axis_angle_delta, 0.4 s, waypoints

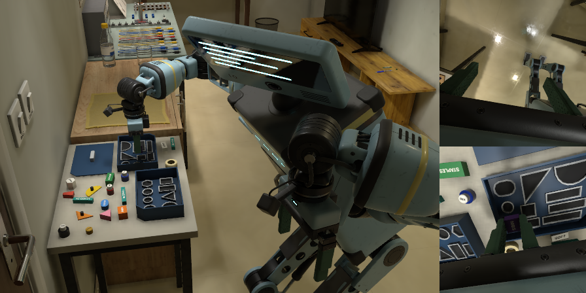R 414 -472 853, 1 0 -100, -19 -98 0, 23. L 297 361 1095, 0 0 -100, 0 -100 0, 110. Base. Camera 636 839 1641, -32 -80 -52, -93 37 0

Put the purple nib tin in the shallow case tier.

right position: -1.5 -3.1 -2.6; rotation: 0.05 0.05 -1.00 0.8; gripper: 0.0
left position: 0.0 0.0 0.0; rotation: 0.75 0.63 0.20 0.1
